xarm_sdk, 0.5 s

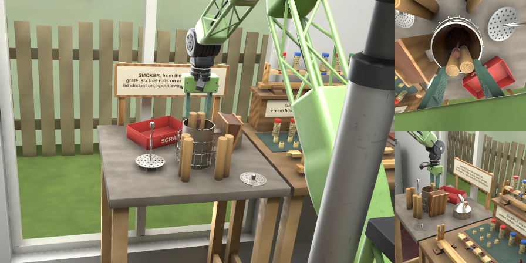R 886 103 155, 0 0 -100, -1 100 0, 56. Base. Camera -445 497 681, 88 -27 -39, -25 -96 9
arm.set_servo_cartesian([885.7, 103.0, 155.2, -179.9, 0.0, -179.6])
arm.set_gripper_position(456)
base.move(0.0, 0.0, 0.0)

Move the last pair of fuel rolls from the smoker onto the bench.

arm.set_servo_cartesian([885.6, 102.6, 267.8, -179.9, 0.1, -179.6])
arm.set_gripper_position(433)
base.move(0.1, 0.0, 0.0)
